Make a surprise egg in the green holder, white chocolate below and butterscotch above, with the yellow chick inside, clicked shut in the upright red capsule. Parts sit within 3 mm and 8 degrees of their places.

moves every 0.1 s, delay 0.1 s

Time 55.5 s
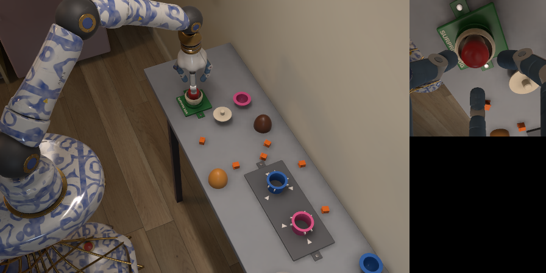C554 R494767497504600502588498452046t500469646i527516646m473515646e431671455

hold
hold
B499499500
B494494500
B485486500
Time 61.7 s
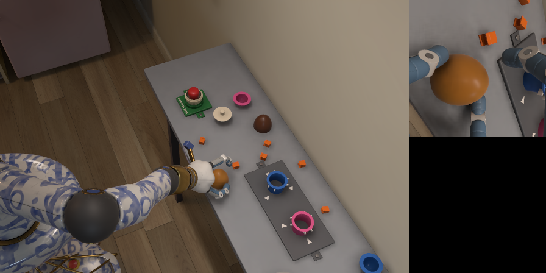C554 R514787424560564548579462452061t500459647i531518646m466520647e451689343

R500487500t500506499i496498499m507495498
R500481500t500506499m506494498
R500477500
R499480500m505493499
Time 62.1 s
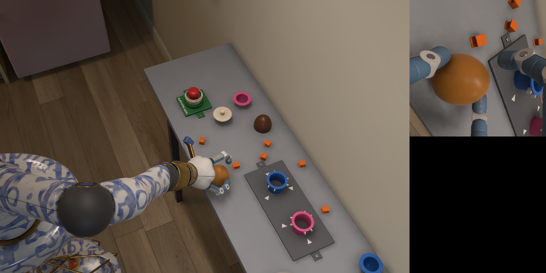C554 R515782424560564548579462452056t500461646i527516645m468521646e449684344

R500485500
R500492500
hold
hold
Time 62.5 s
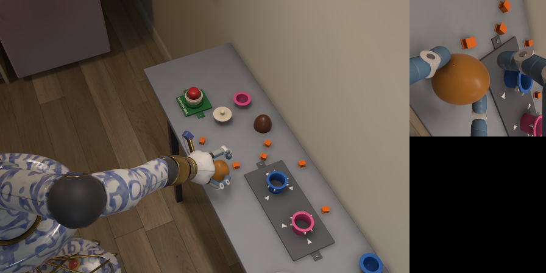C554 R514775424560564548579462452056t500461646i526516645m468521647e446678345

R500498500m504492498
R500492500
R500483502500499500500
R498472508
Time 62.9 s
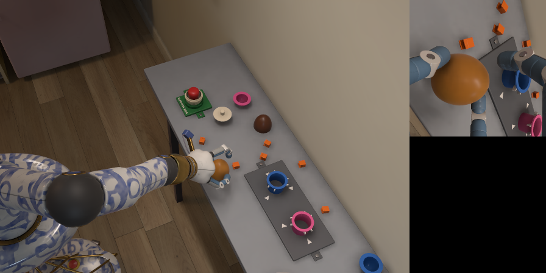C554 R514773425560564548579462452056t500461646i526516645m467520647e446677345

R495465517500498500500
R492467531500497500500
R490473541500497501500
R488482546500498501500
